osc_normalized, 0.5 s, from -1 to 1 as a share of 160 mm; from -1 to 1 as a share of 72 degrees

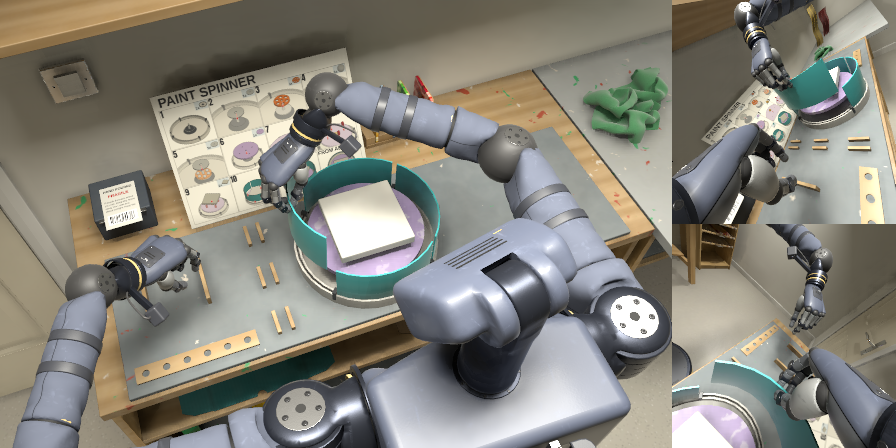R 526 136 231, -5 -2 -100, -25 97 0, 0, tips 17 42 123, 21 56 124, 3 52 120, -10 40 66, -21 39 60. L 458 346 190, 16 -19 -97, -62 74 -25, 10, tips 15 -30 124, 15 -66 126, 6 -44 74, -10 -40 66, -21 -39 60. Base. Camera -208 246 1199, 56 -15 -82, -30 -95 -3

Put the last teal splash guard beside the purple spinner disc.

[-0.006, -0.002, -0.341, -0.020, 0.000, 0.004, 1.00, 0.000, 0.000, 0.000, 0.000, 0.000, 0.000, 0.000, 0.000, 0.000, 0.000, 0.000, 0.000, 0.000, 0.000, 0.000, 0.000, 0.000, 0.000, 0.000, 0.000, 0.000, 0.77, 0.000, 0.000, 0.000, 0.000, 0.000, 0.000, 0.000, 0.000, 0.000, 0.000, 0.000, 0.000, 0.000, 0.000, 0.000, 0.000, 0.000, 0.000]
